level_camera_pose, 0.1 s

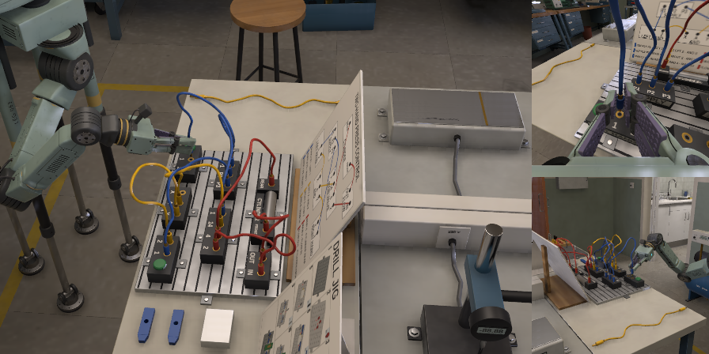R -214 1096 1307, 88 42 24, 26 0 -97, 11. Base. Camera 1199, -1 68 73, 100 2 0
R446774577588542524526500403011 B500500500

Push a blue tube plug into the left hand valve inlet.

R446776577588542522525498403000
